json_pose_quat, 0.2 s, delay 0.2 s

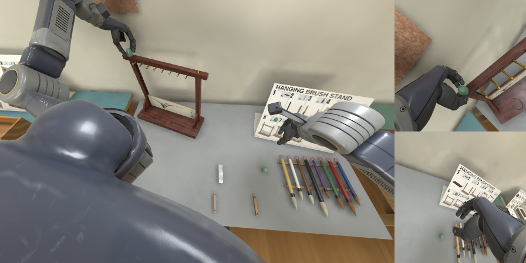R 442 -78 281, -1 0 -100, 100 0 -1, 28, tips 15 25 125, 24 68 126, 6 68 126, -10 40 66, -22 39 60. L 439 643 369, -1 0 -100, -100 -8 1, 27, tips 16 -25 124, 23 -67 125, 6 -68 125, -10 -41 59, -22 -40 53. Base. Head 34 57. Camera 91 41 673, 45 30 -84, 55 -83 0
{"right": {"position": [0.442, -0.078, 0.281], "rotation": [0.003, -0.707, -0.708, 0.002], "gripper": 0.028, "thumb": [0.015, 0.025, 0.125], "index": [0.024, 0.068, 0.126], "middle": [0.006, 0.068, 0.126], "ring": [-0.010, 0.040, 0.066], "little": [-0.022, 0.039, 0.060]}, "left": {"position": [0.439, 0.643, 0.369], "rotation": [0.002, 0.734, -0.679, -0.003], "gripper": 0.027, "thumb": [0.016, -0.025, 0.124], "index": [0.023, -0.067, 0.125], "middle": [0.006, -0.068, 0.125], "ring": [-0.010, -0.041, 0.059], "little": [-0.022, -0.040, 0.053]}, "base": [0.000, 0.000, 0.000], "head": [0.585, 1.001]}

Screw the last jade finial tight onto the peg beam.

{"right": {"position": [0.443, -0.078, 0.280], "rotation": [0.004, -0.707, -0.708, 0.001], "little": [-0.021, 0.039, 0.060]}, "left": {"position": [0.440, 0.642, 0.370], "rotation": [0.002, 0.938, -0.346, -0.002], "gripper": 0.029, "thumb": [0.015, -0.025, 0.124], "index": [0.023, -0.068, 0.125], "middle": [0.007, -0.069, 0.125], "ring": [-0.010, -0.041, 0.062], "little": [-0.021, -0.040, 0.058]}, "base": [0.000, 0.000, -0.001]}
